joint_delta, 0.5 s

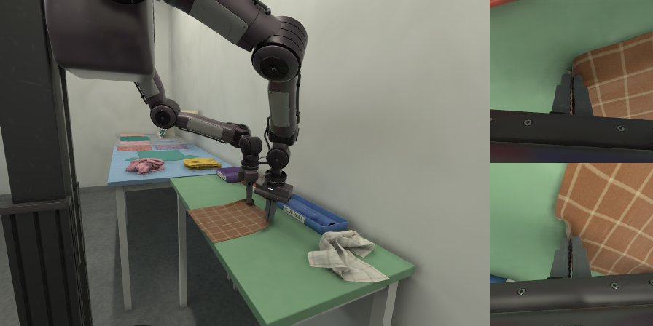R joints 65 11 -114 60 -47 -2 -74, 481 -43 26, 0 14 -99, -57 81 12, 2. L joints 22 10 -27 61 -56 -68 59, 482 117 28, 0 0 -100, -31 -95 0, 2. Torso joints 871. Base. Camera 69 -702 365, 42 88 -21, 91 -42 3

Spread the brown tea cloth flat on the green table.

R496420483327490591438498 L591473475364550545420498 B500500500
